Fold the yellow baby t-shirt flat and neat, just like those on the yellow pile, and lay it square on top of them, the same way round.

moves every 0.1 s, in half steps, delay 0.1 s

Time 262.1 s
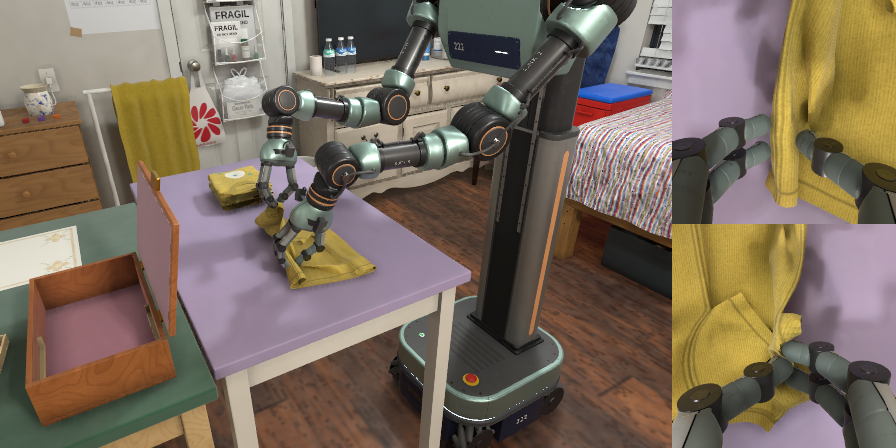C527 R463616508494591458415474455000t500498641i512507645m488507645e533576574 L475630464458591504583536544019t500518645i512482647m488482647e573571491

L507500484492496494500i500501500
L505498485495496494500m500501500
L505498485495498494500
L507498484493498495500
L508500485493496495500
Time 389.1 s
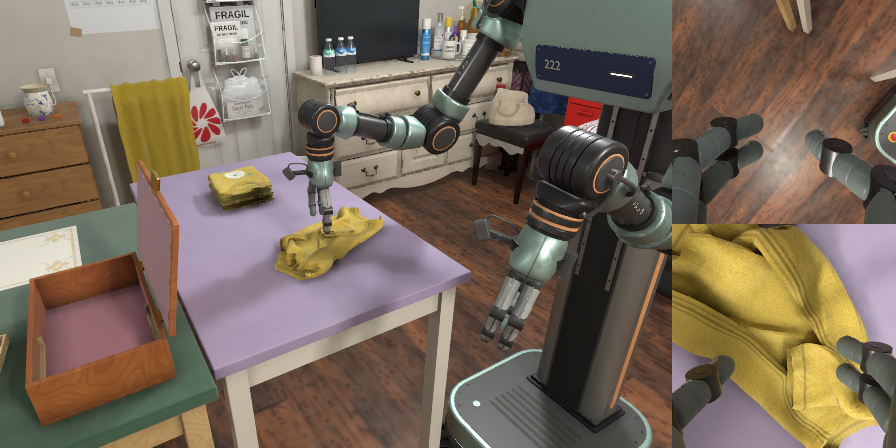C527 R489621495499600497472502596071t500457646i512544647m488545647e558582534 L552604376471595492539519590031t500525646i512477647m488477647e630586416

R496470437487490500500t500496500i500499500m500499500 L470508496511476498500
R498474436489490502500t500501500i500496500m500496500 L472506498510476499500t500499500i500501500m500501500
R501476433489488502500i500499500m500499500 L472506498510476499500
R502480432490488501500t500507499i500495499m500495499 L473506499511474498500
R502488435492490499500t500503500i500497500m500497500 L473506499511474498500
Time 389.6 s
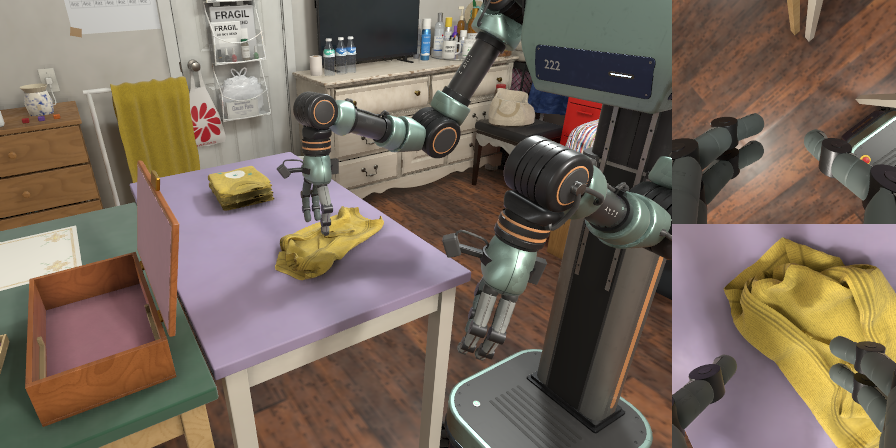C527 R489614477499599486462512592069t500456646i512542647m488542647e556580521 L544606376475597496517508598030t500524645i512477647m488477647e622583414

R505492438493492498500t500505500i500495500m500495500 L472506501511476498500
R506492439494490500500t500503500i500498500m500498500 L471504504511476498500
R507494441496490501500t500510499i500493499m500493499 L473504505510476497500
R509494437496492501500t500503500i500497500m500497500 L470504508510476497500
R510494438496492498500t500505500i500495500m500495500 L469504510510476499500
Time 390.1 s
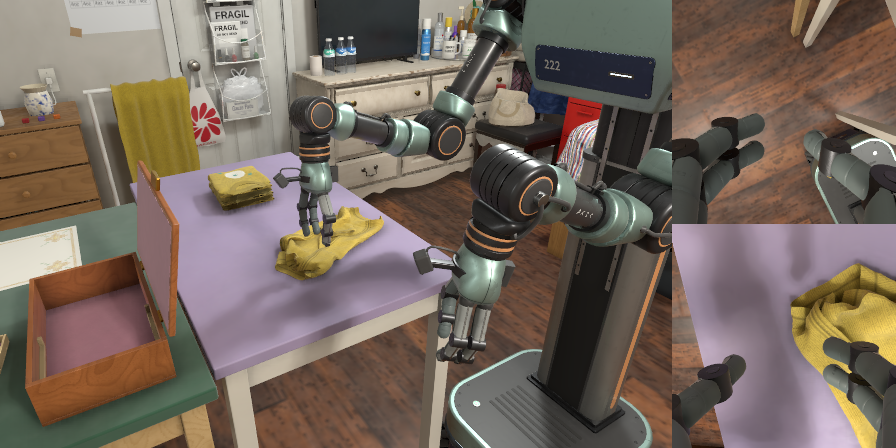C527 R490613459501598482455517588053t500465645i512535646m488536646e556577508 L535608377478598501493497600029t500524645i512477647m488477647e614579412

R510494441496492498500t500500501i500500501m500499500 L469506513510476499500
R510496441497492500500t500508499i500495500m500495500 L466506516511476498500
R511496446497492500500t500503500i500497500m500497500 L466504519510476497500
R511496446497492500500t500505500i500495500m500495500 L466504522510476497500
R511498448497494500500i500496500m500495500 L464502523511476498500
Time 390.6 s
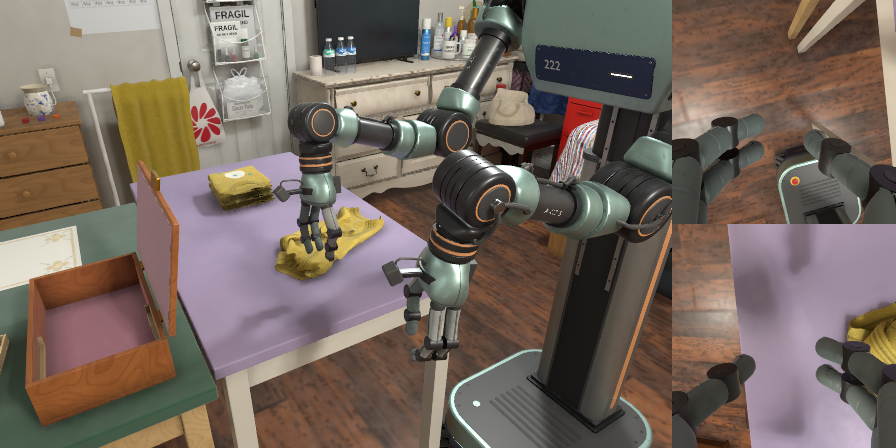C527 R492613443504598479448520583044t500470645i512531646m488531646e556572497 L526611381480598506470488595029t500524645i512477647m488477647e606574413

R509496452497494500500t500505499i500496499 L466502524511476498500
R510496457497494500500t500514496i500490498m500490498 L465504527510476499500
R510496460497496500500t500501500i500499500m500499500 L465504527509476498500
R511498464497496500500t500506499i500495499m500495499 L464502526510474497500
R508498469497496500500t500495502i500501501m500501501 L465502527511476498500
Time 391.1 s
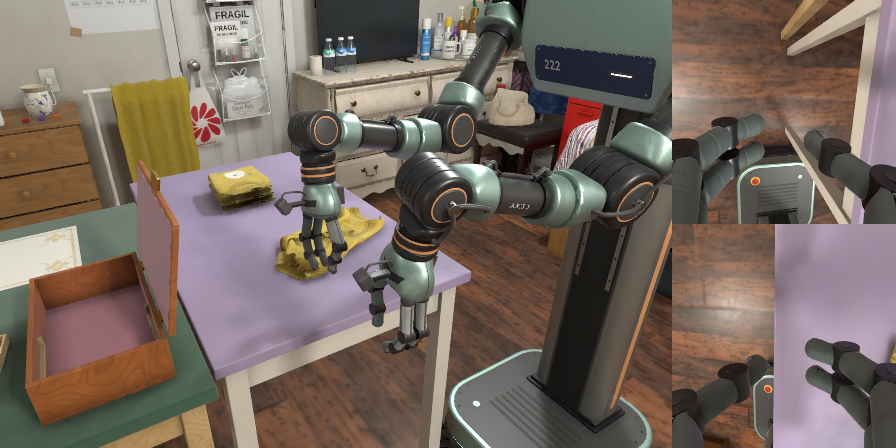C527 R495612431506597477444522580030t500477644i512524646m488525646e556568490 L516612388481597511449480583029t500524645i512477647m488477647e599567414

R507498484m500500501 L480500517507486499500
hold
hold
R501498502 L504498502
hold
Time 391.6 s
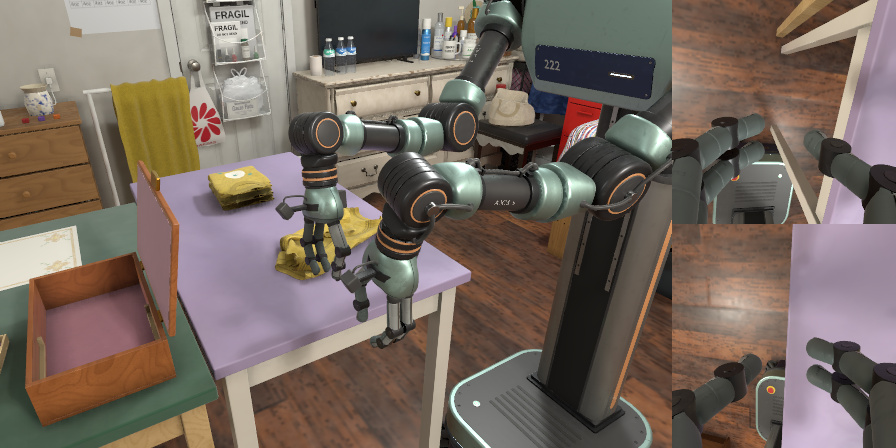C527 R495612429506597477444522580033t500474645i512525646m488525647e556567489 L513612390480597513444478579029t500524645i512477647m488477647e597566414

hold
L501498502
B499496502
B498488505
B497479508
B496471511
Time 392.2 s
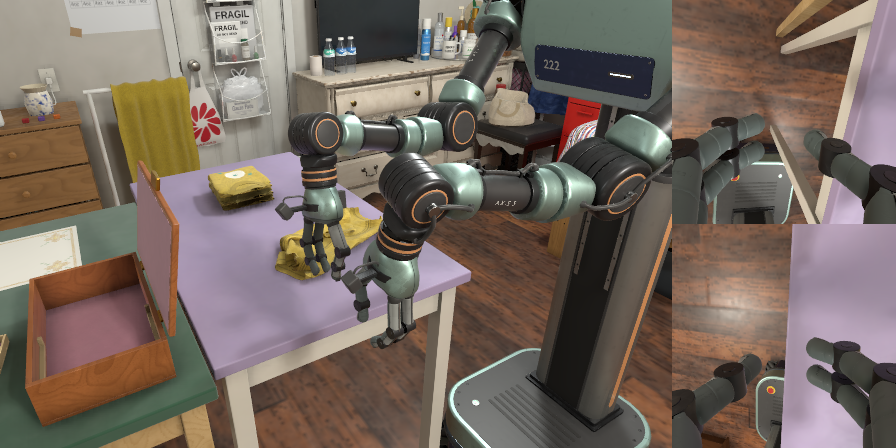C527 R495612429506597477443522579033t500474645i512525646m488525647e554567492 L513612391480597514443477579029t500524645i512477647m488477647e596566418

B494462514
B493456517
B492449520
B492446521
B491440523
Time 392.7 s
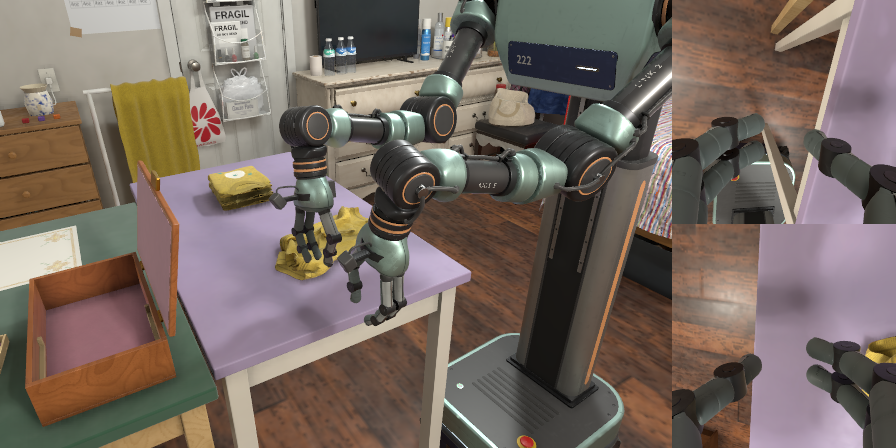C527 R490612443507597477438522575033t500474645i512525646m488525647e544567510 L510612406479597512438477575029t500524645i512477647m488477647e592566439

B491437525
B491433527
B491433526
B490430527
B490432527
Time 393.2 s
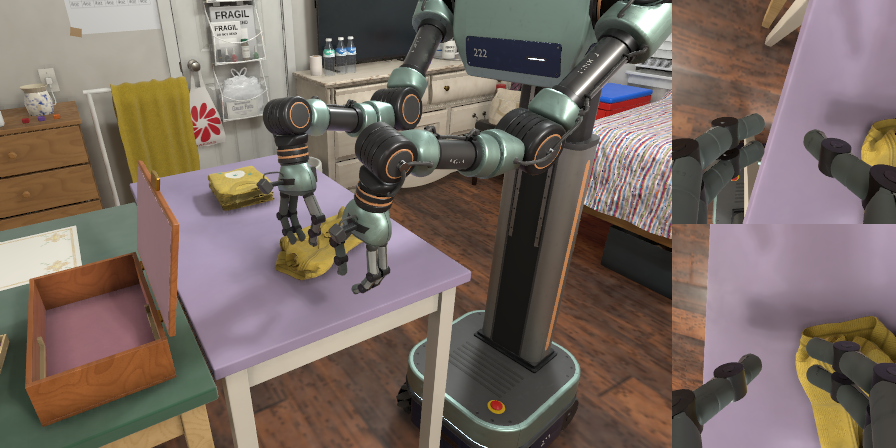C527 R480612462510597478431522569033t500474645i512525646m488525647e528567534 L504612427478597510431478569029t500524645i512477647m488477647e582566468

B490432527
B491436525
B492440523
B492444522
B492449520
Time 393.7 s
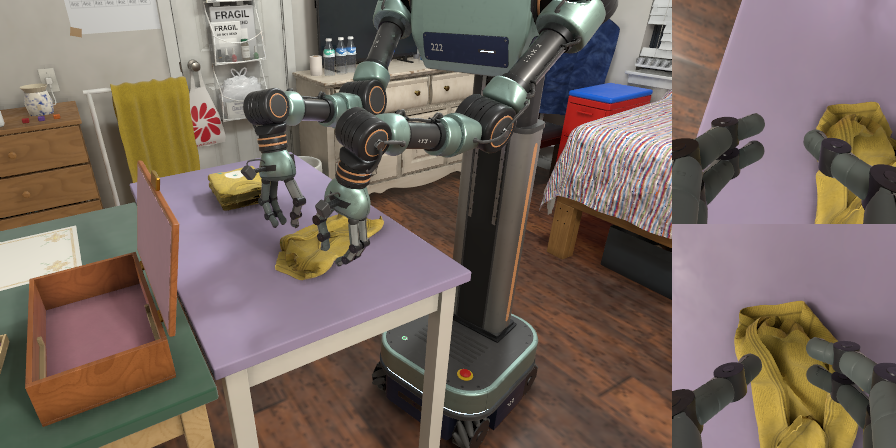C527 R469612480512597479425523562033t500474645i512525646m488525647e511567555 L496612447477597508425478562029t500524645i512477647m488477647e571566494

B493456518
B494463515
B496471511
B497478508
B498487505
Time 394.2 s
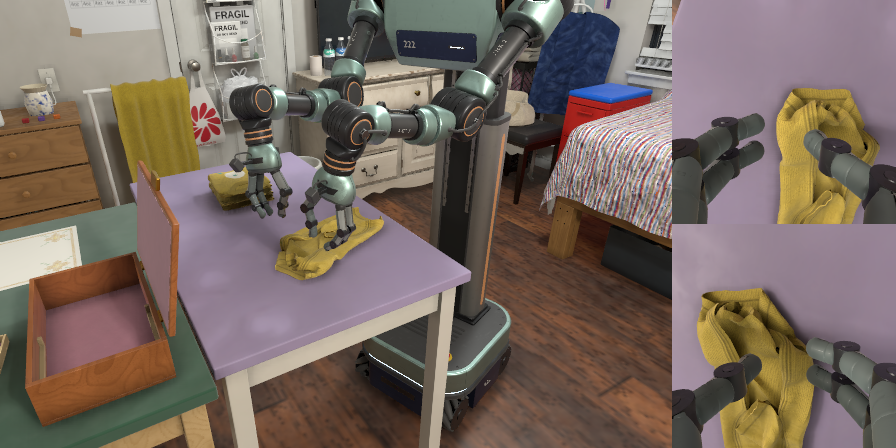C527 R462612490513597480421523557033t500474645i512525646m488525647e500567566 L491612459477597506421478557029t500524645i512477647m488477647e563566509

hold
hold
hold
hold
hold
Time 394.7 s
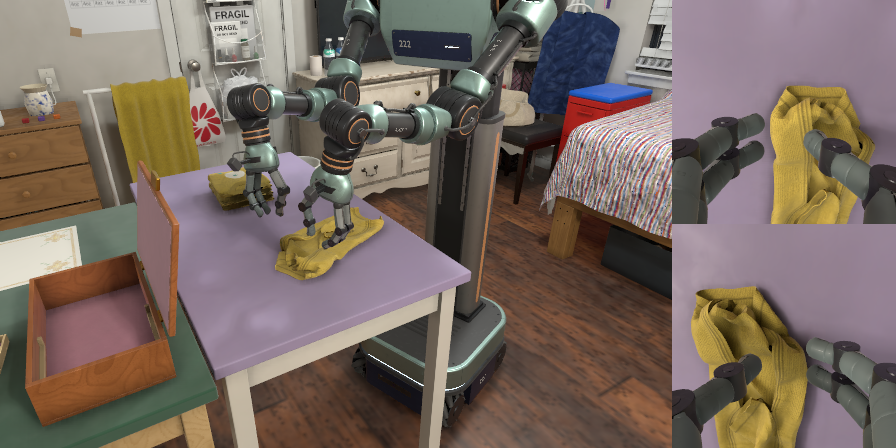C527 R462612490513597480421522557033t500474645i512525646m488525647e500567567 L491612460477597506421478557029t500524645i512477647m488477647e563566510

hold
L498502507500498500500
L496506511500498497500
L492510515500496497500
L489508518500496497500t500499500i500501500m500501500
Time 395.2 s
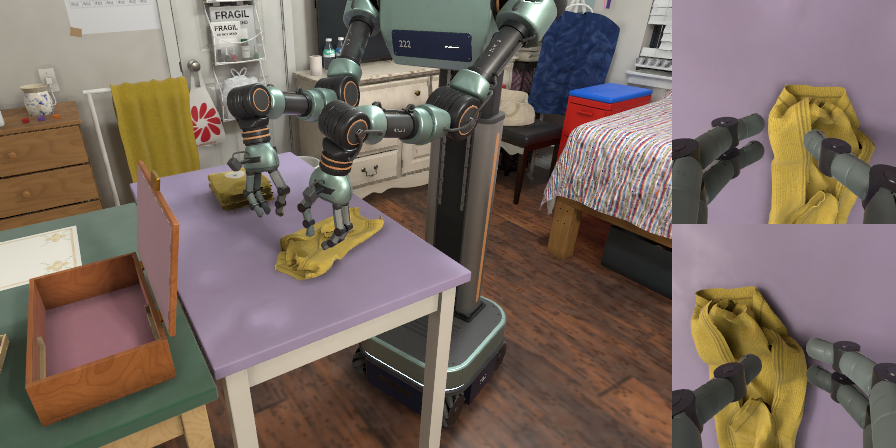C527 R462612491513597480421522557033t500474645i512525646m488525647e499567567 L490614461478597506420478556029t500524645i512477647m488477647e562565511

L490512519502494496500
L489512520500494494500
L487514519500494494500t500496499i500503499m500503499
L487516519502494496500t500499500i500501500m500501500
L489518518502494496500t500496499i500503499m500503499
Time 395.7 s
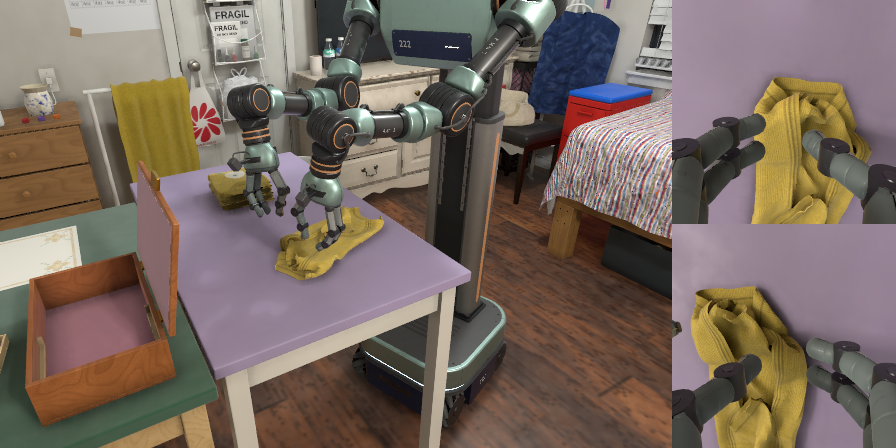C527 R461612491513597480421522557033t500474645i512525646m488525647e499567567 L486618466482598506416482551025t500521645i512479646m488479646e559563513

L490518516500492494500t500501500i500499500m500499500
L493516514500492494500t500500501i500501500m500500501
L494518511500494494500t500501501i500500501m500500501
L497518508502494496500
L498518507500496497500
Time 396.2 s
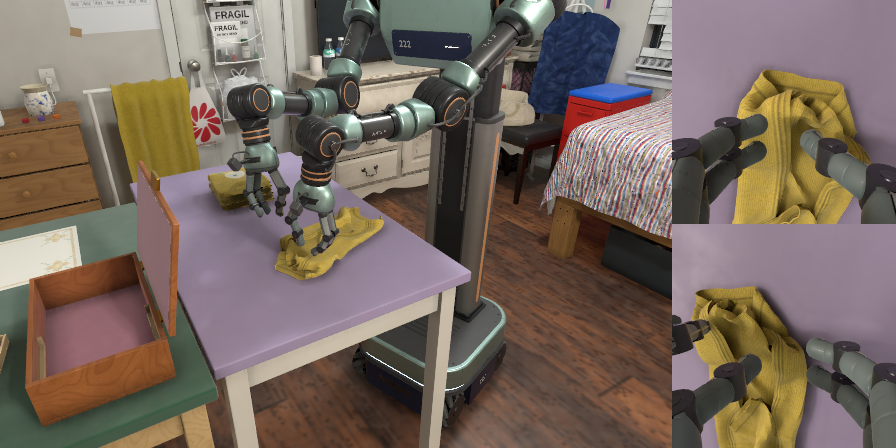C527 R461612491513597480421522557033t500474645i512525646m488525647e499567567 L483623469487599506412486545024t500521646i512480647m488479647e556560513

L498516504
L498514504
L501514504
L501514502
L501512502
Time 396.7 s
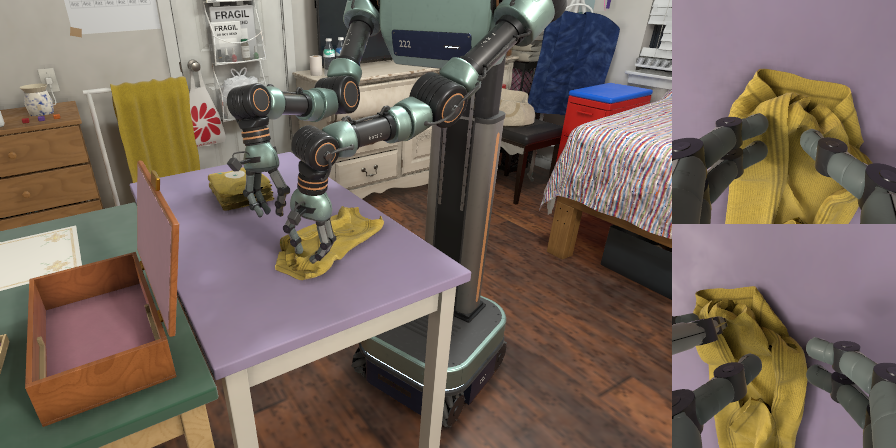C527 R461612491513597480421522557033t500474645i512525646m488525647e499567567 L483629470488599506411486544024t500521646i512480647m488480647e555558511

L501510502
L503508503
L503506503
hold
hold
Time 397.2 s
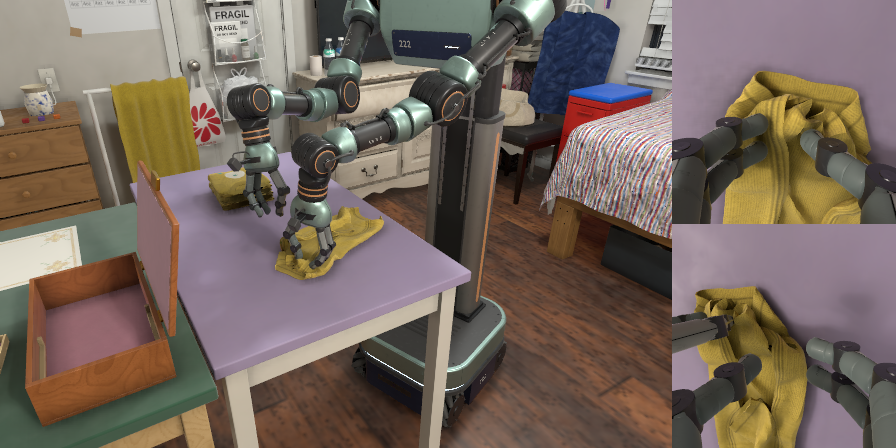C527 R462612491513597480421522557033t500474645i512525646m488525647e499567567 L482631470488599506411486544024t500521646i512480647m488480647e554557511

hold
hold
L504498502
hold
L505498503
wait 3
Lt500497499i500503499m500503499
Lt500494498i500505498m500505498
Lt500490497i500508498m500507498
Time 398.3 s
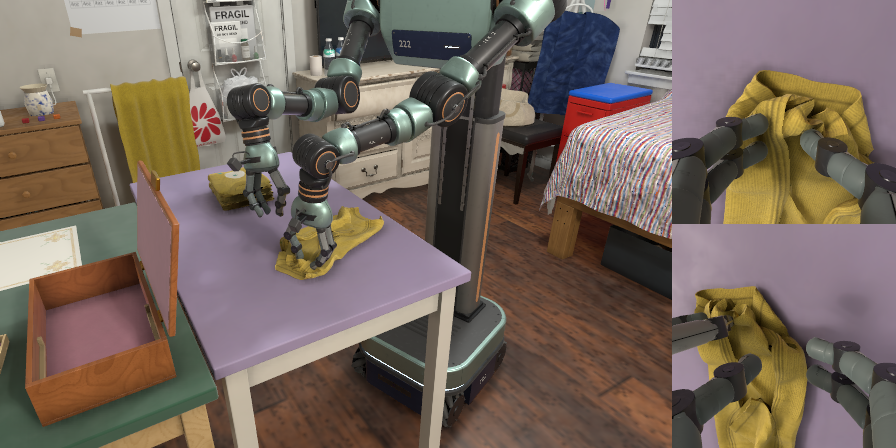C527 R461612491513597480421522557033t500474645i512525646m488525647e499567567 L483632470488599506411486544022t500520645i512481647m488481647e555558511

hold
Lt500490497i500508498m500508498
L504498502t500491497i500508498m500508498
Lt500492497i500507498m500508498
Lt500496499m500505499
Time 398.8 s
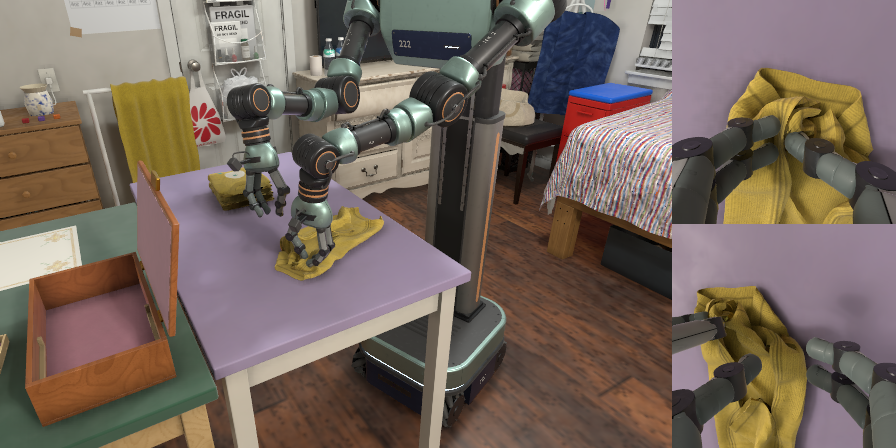C527 R461612491513597480421522557033t500474645i512525646m488525647e499567567 L483632470488599506411486544000t500507642i512491644m488491644e555558511

Lt500499500i500503500m500502500
Li500502500
Lt500498500i500503500m500502500
Lt500494498i500506498m500505499
L504498502t500491497i500508497m500507498
Lt500486493i500512494m500511495
Lt500487494i500512495m500510496
Lt500485492i500514494m500511495
Lt500481489i500517492m500515493
Li500518491
Lt500480488m500516492
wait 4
L506494500501502502500
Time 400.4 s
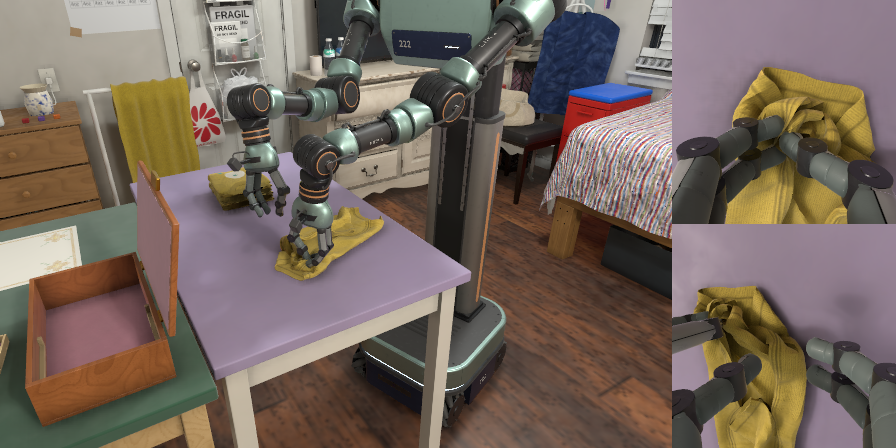C527 R461612491513597480421522557033t500474645i512525646m488525647e499567567 L483632470488599506411486544000t500505643i512492645m488495644e555558511

L507490499
L510486497501504502500
L513486497500506503500
L513486497500506503500
L513486497503506503500
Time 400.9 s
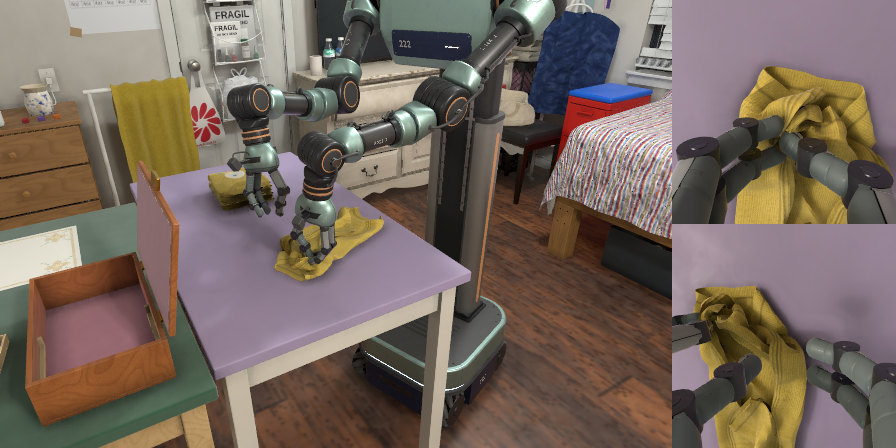C527 R462612491513597480421522557033t500474645i512525646m488525647e499567567 L485629469486599507414484548000t500505643i512492645m488495644e557561512

L515490493503506503500
L516492491503508503500
L516492491
L516494491501506502500
L518494493501506502500
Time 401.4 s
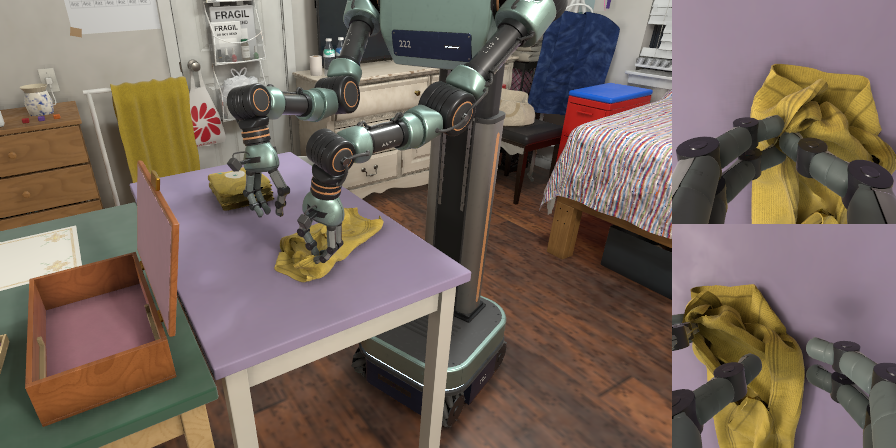C527 R462612491513597480421522557033t500474645i512525646m488525647e499567567 L489627467484598510417481553000t500505643i512492645m488495644e560564511

L515496493501506504500
L513498494
L512498495501504502500
L506496498
hold
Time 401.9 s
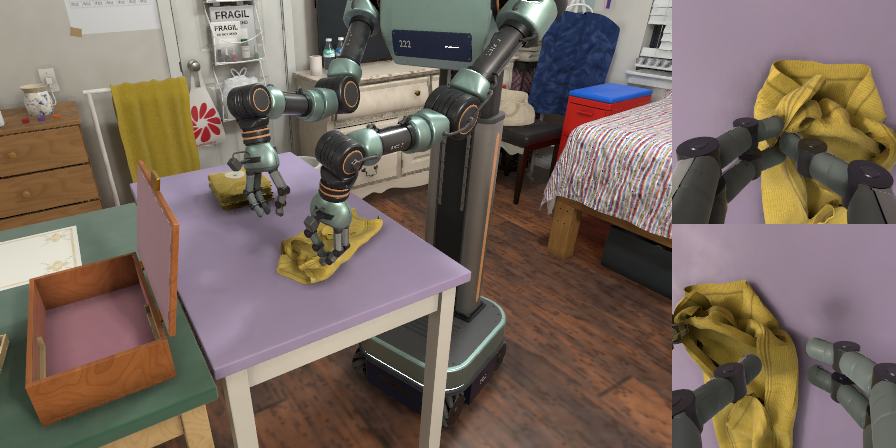C527 R462612491513597480421522557033t500474645i512525646m488525647e499567567 L491627465483598512420479556000t500505643i512492645m488495644e562565509

hold
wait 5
R506500498500498500500
R509504492503496500500m500499500
R511506491504494502500t500503499i500498499m500497499
R512508490504492502500t500501500i500499500m500499500
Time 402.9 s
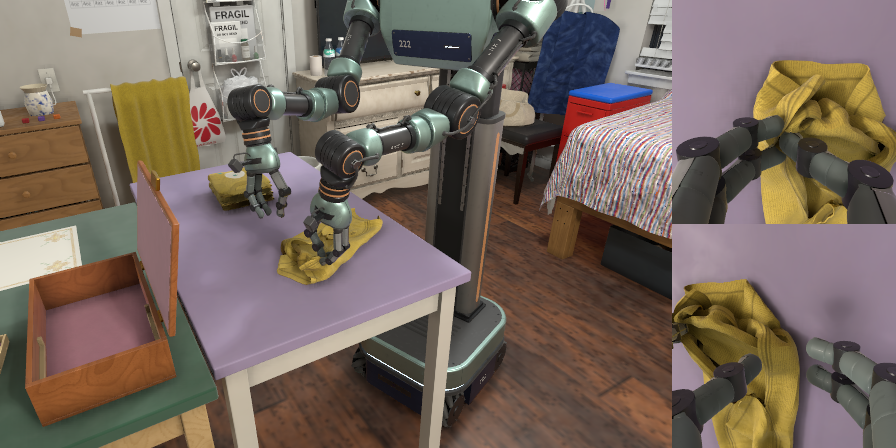C527 R462613489513597482420522556033t500474645i512525646m488524647e500565565 L491627465483598512420479556000t500505643i512492645m488495644e562565509

R514510488504490502500t500504499i500497499m500497499
R514510488504490502500t500500501i500499501m500500501
R514512488504490502500t500503500i500498500m500497500
R514512488504488502500t500500501i500499501m500500501
R512512487504488502500t500504499i500497499m500496499
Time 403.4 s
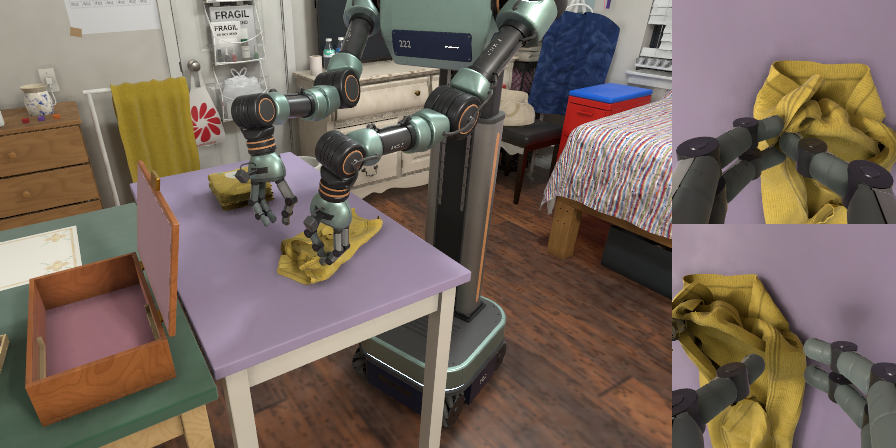C527 R466617486513598487415518549028t500477645i512522646m488522647e499561561 L491627465483598512420479556000t500505643i512492645m488495644e562565509

R512516490504488502500t500499500i500501500m500499500
R511516491505488503500t500499500i500499500m500499500
R509514495505488503500t500499501i500500501m500501501
R509514498504492502500m500501500 L501496502
R507516499503494500500
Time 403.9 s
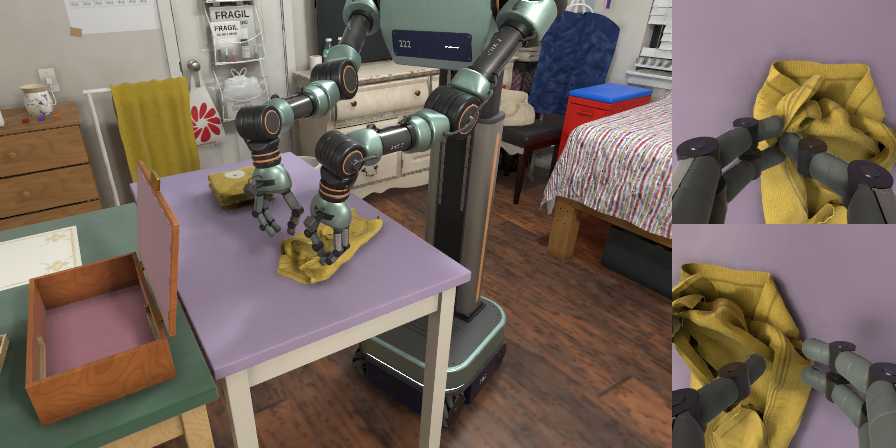C527 R468622483513599494409514539027t500477645i512521647m488521647e498555557 L491627465483598512420479556000t500505643i512492645m488495644e562565509

R506516500
R504516502
R504514502
R504512502
R504512502
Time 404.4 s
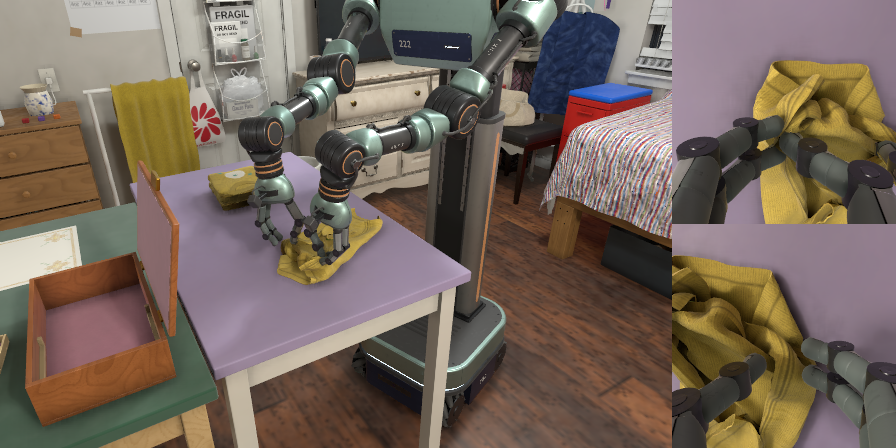C527 R469627482513599495409514538026t500478646i512521647m488521647e496551555 L491627465483598512420479556000t500505643i512492645m488495644e562565509

R503510503
R503506503
R502506506
hold
hold
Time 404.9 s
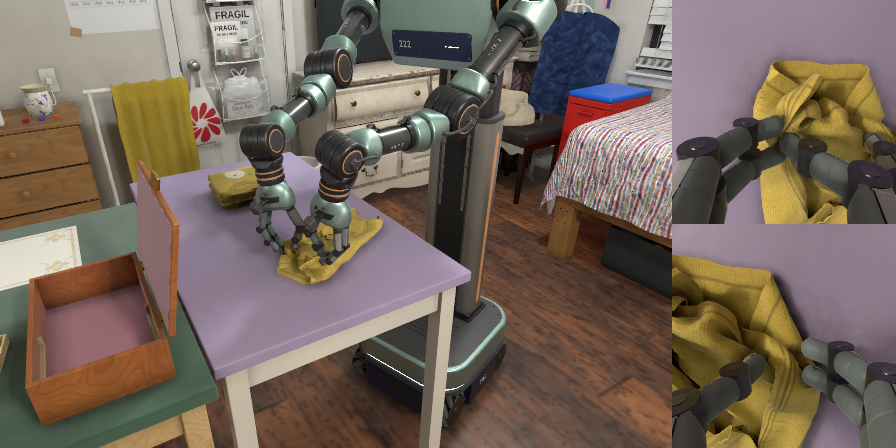C527 R469630482513599495409514538026t500478646i512521647m488521647e495549554 L491627465483598512420479556000t500505643i512492645m488495644e562565509

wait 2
Rt500501500i500499500
R502498506t500507498i500495499m500495499
R502500506t500516494i500488496m500488496
Rt500524489i500481493m500481493
Rt500523488i500480492m500481492
R502496506t500515493i500486495m500487495
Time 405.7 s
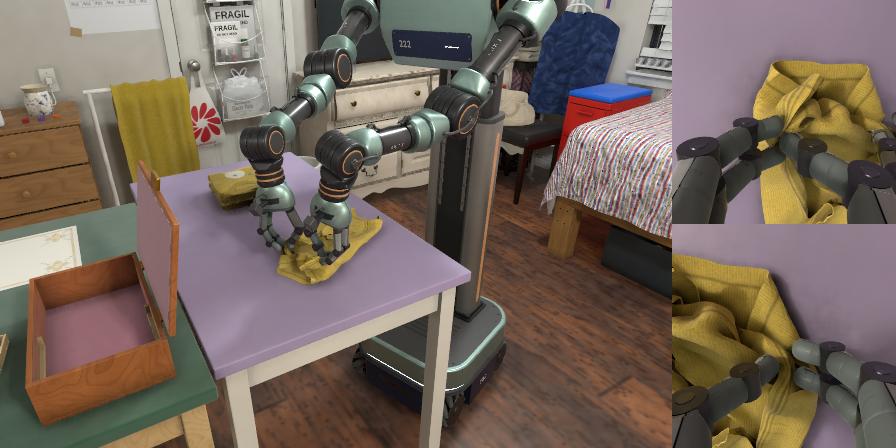C527 R469630482513599495409514538000t500496639i512508642m488509642e495548554 L491627465483598512420479556000t500505643i512492645m488495644e562565509

Rt500508497m500491497
Rt500506499i500495499m500492498
R502496506t500504500i500496500m500494499
Rt500505499i500495499m500492498
hold
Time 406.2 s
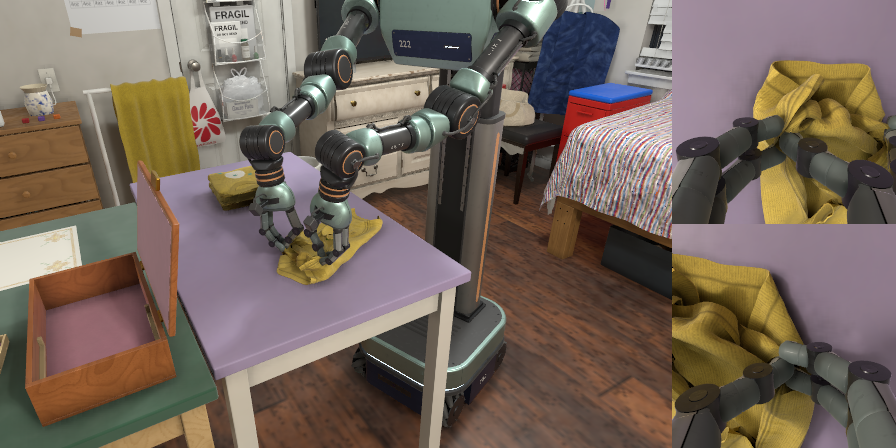C527 R469630482513599495409514538000t500498640i512505643m488507644e495549555 L491627465483598512420479556000t500505643i512492645m488495644e562565509

R504496507i500494498
Rt500505498m500492497
R502498506t500504499i500495499m500493498
R501496504t500503499i500496498m500494498
Rt500510495i500490496m500488495
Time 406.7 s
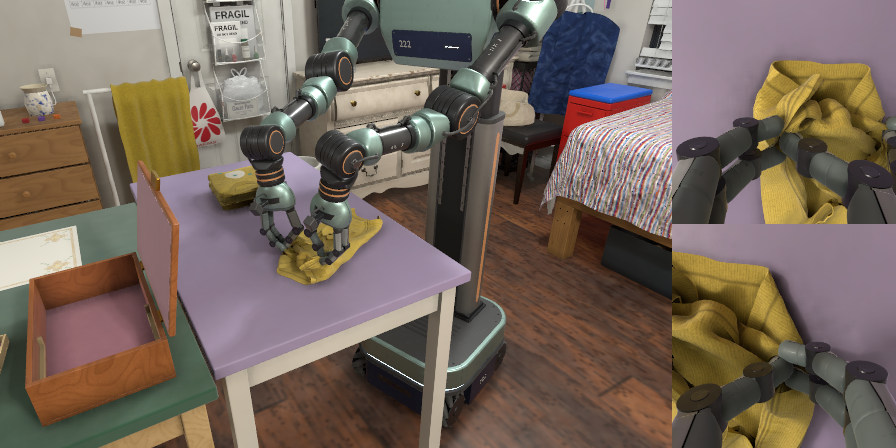C527 R469630483513599495409514538000t500498641i512504644m488507645e495550555 L491627465483598512420479556000t500505643i512492645m488495644e562565509

Rt500516491i500486493m500484492
R502496506i500486493
Rt500516491i500486493m500484492
Rm500483492
hold
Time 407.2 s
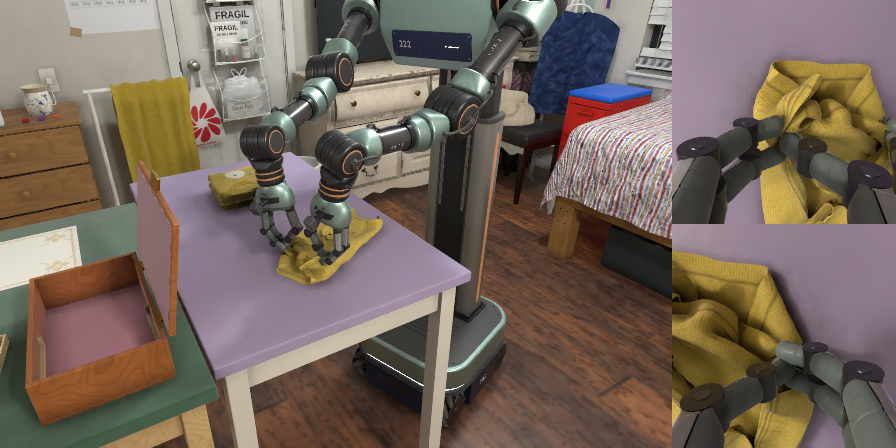C527 R469630483513599495409514538000t500501641i512502644m488505645e496551555 L491627465483598512420479556000t500505643i512492645m488495644e562565509

Rt500516491
Rt500516490i500486492
Rm500483491
Rt500516490i500485492m500483491
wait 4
R503492503 L501498502
R501490502498500501500t500508496i500491496m500488494 L500498503
R500490500t500495502i500502500m500498499 L500498503
R501492502498500501500t500486505i500509502m500506501
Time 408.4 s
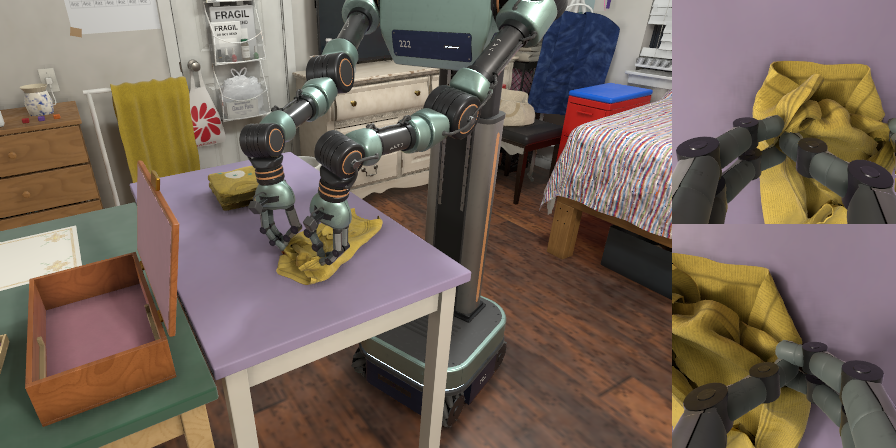C527 R469629482512599494408514538000t500501640i512503645m488505646e496551555 L491627465483598512420479556000t500505643i512492645m488495644e562565509

R501492502t500482505i500511502m500510501 L500500503
R503492500500500503500t500481507i500507502m500510502
Rt500487503i500508501m500509501 L501498504
R501494502498500501500t500495500m500504500 L501500504
R500494503498500501500t500497499i500506500m500504500 L500500506
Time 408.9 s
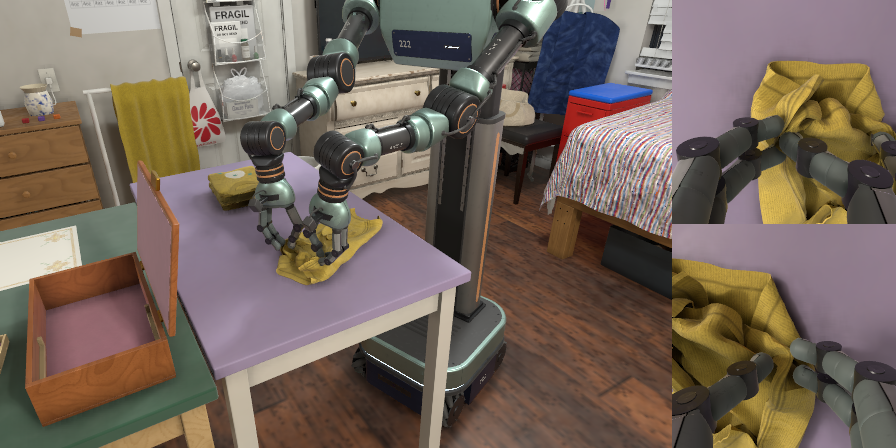C527 R469628482511599494408513538017t500481646i512515647m488516647e497552555 L491628465483598512420479556000t500505643i512492645m488495644e562565509

R500496503m500503500 L498498504
R501496502500500503500t500497500i500504500m500504500 L498498504
Rt500496500i500504500m500504500 L500500503
R503496503498500501500t500496500i500504500m500504500 L500500503
R503496503498502501500t500497500i500504500m500504500 L498500504
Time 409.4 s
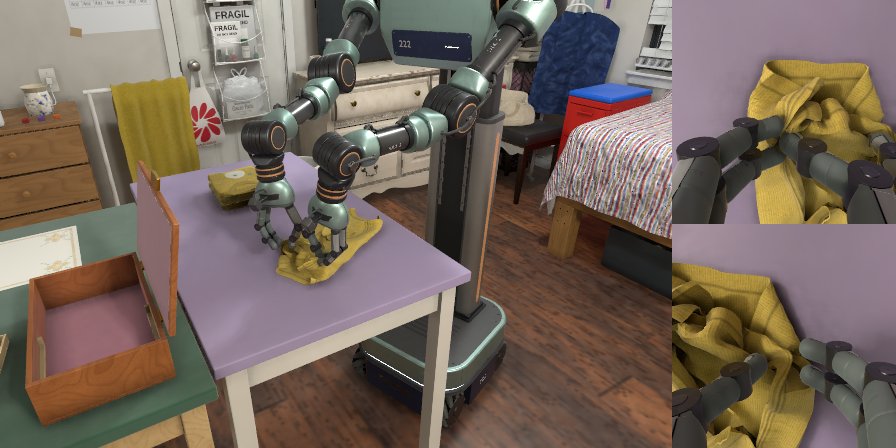C527 R468628481509599493408511538026t500477645i512521647m488521647e497552556 L490628465483598512420479556000t500505643i512492645m488495644e561564509

Rt500498500
R503498503498500501500
R501500504t500499500 L500500503
R501502504 L498500504
R501506504
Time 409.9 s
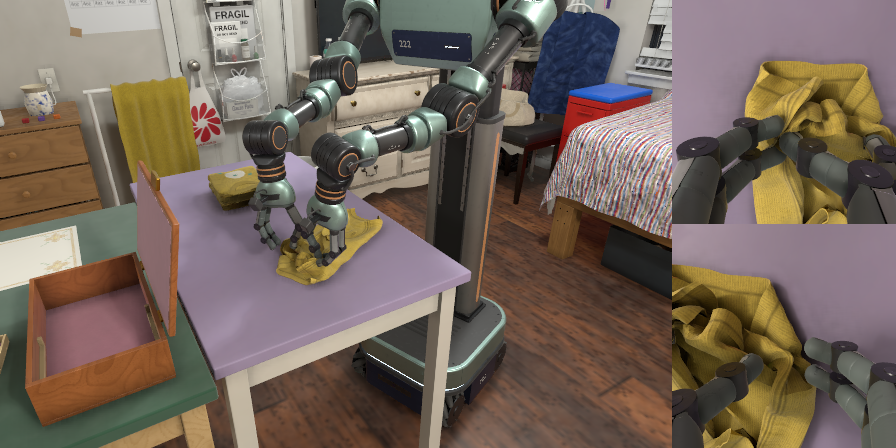C527 R468628481509599492408511538031t500475645i512524647m488524647e498553556 L489629466483598512420479556000t500505643i512492645m488495644e561564509

R501508504 L501498504
R503508503 L501500504
R503508503
R503510503 L500498503
R502510506
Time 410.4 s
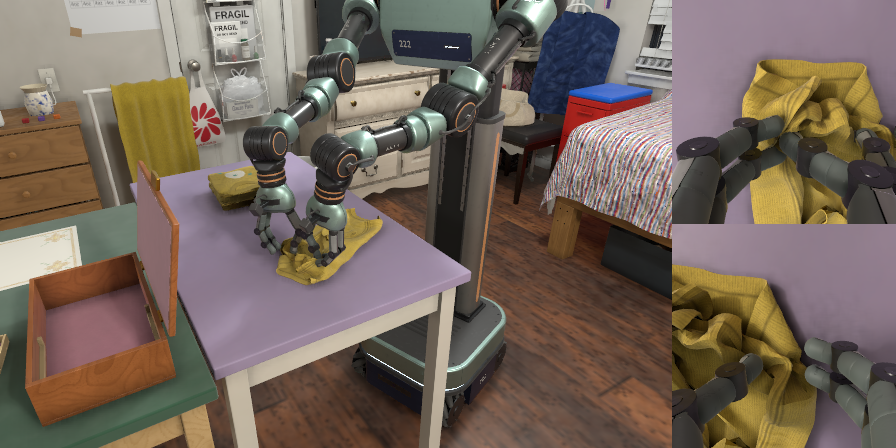C527 R468632481509599492408511538031t500475645i512524647m488524647e496550555 L489629466483598512420479556000t500505643i512492645m488495644e561564510

R501504504
hold
hold
Rm500499500
Rt500506499i500496499m500495499
Rt500511497i500491498m500491498
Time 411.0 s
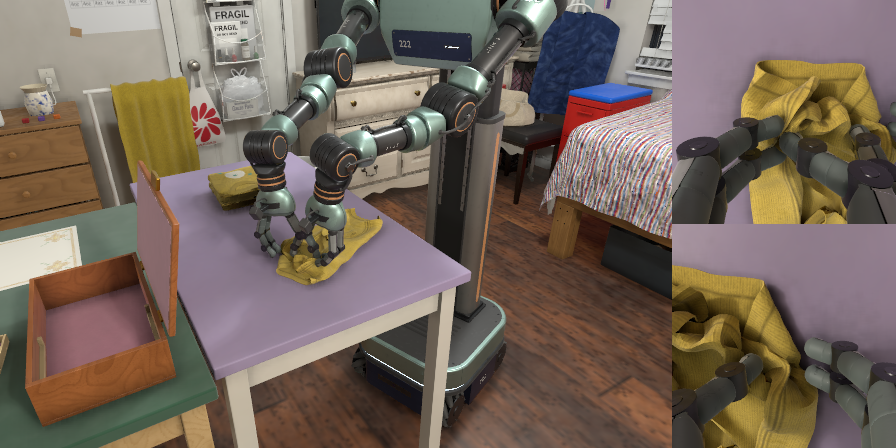C527 R468633481509599492408511538030t500476645i512523646m488523647e495548554 L489629466483598512420479556000t500505643i512492645m488495644e561564510

Rt500515495i500489497m500489496
Rt500514495i500489497m500489497
Rt500508498
Rt500502500i500496500m500496500
Rt500498502i500499501m500499501
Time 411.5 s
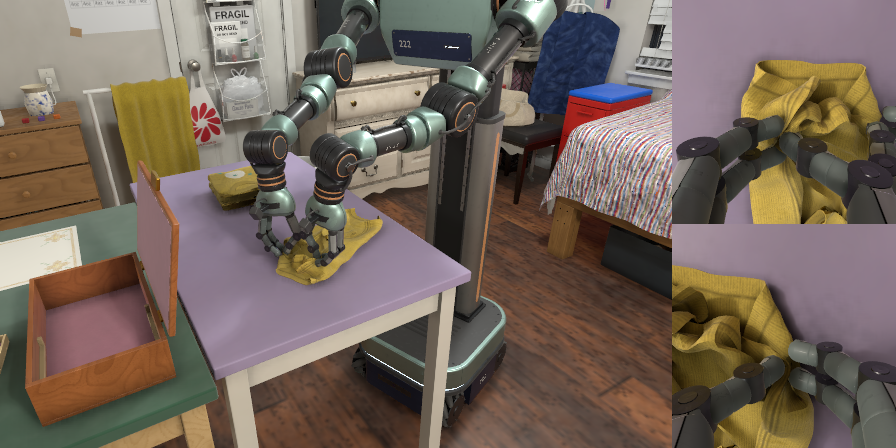C527 R468633481509599492408511538001t500492641i512510644m488510644e495548554 L489629466483598512420479556000t500505643i512492645m488495644e561564510

hold
R504496507t500498502i500501501m500501501
Rt500500501i500500501m500500501
R502496506t500505499i500496499m500496499
Rt500506498i500495499m500495499
Rt500511495i500490496m500490496
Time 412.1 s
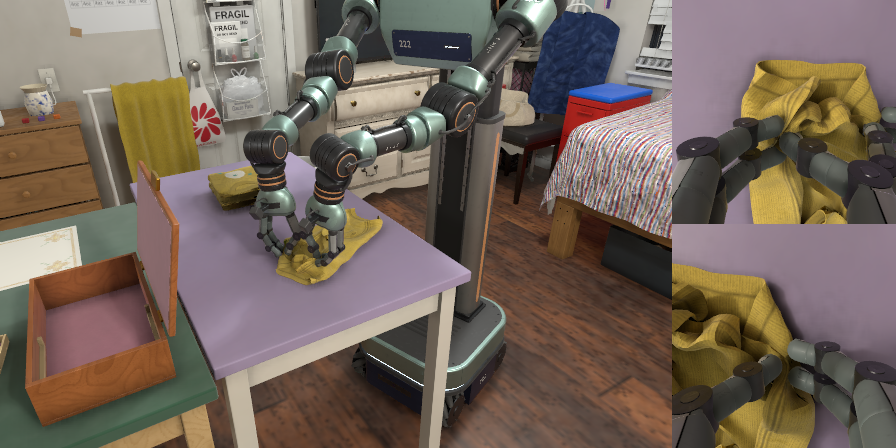C527 R468633481508599492408511538000t500492642i512509645m488509644e495549554 L489629466483598512420479556000t500505643i512492645m488495644e561564510

Ri500492497m500492497
Rt500512494i500490496m500489496
hold
R502496506t500515492i500490496m500485494
Rt500516491i500489495m500484493
Rt500517491
R502496506t500517490i500489494m500484492
